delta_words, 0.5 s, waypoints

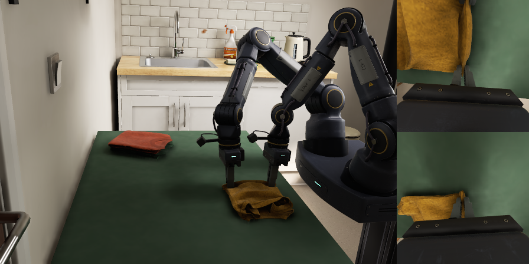R 124 531 1075, 8 99 -10, -13 11 99, 7. L 258 530 1096, -7 99 -11, -13 10 99, 7. Base. Camera 551, 1 32 95, 100 -4 0

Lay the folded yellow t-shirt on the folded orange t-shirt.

R left 2 up 166 near 12 cw 2 close 1 L up 165 near 13 tipnear 1 cw 2 close 1 B500500500
